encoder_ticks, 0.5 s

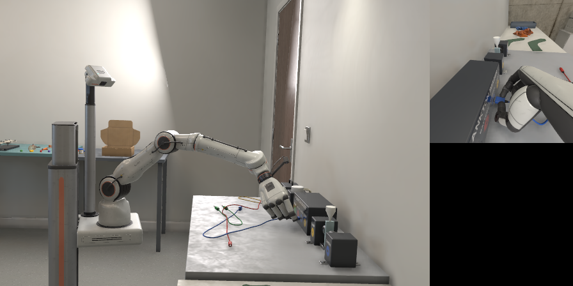R joints 32 43 61 -55 51 98, 749 -532 32, 55 -15 -82, -32 -95 -4, 2, tips 22 50 153, 26 83 157, 9 64 89, -15 61 80, -32 59 72. Torso joints 299. Base. Camera 14 -2087 507, 24 96 -11, 97 -24 3
2413,2537,2741,1425,2630,3158,2,22,50,153,26,83,157,9,64,89,-15,61,80,-32,59,72,299,0,0,2048

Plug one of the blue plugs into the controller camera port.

2397,2562,2701,1392,2679,3177,0,29,81,135,33,50,133,9,63,89,-15,61,79,-31,59,73,299,0,0,2048
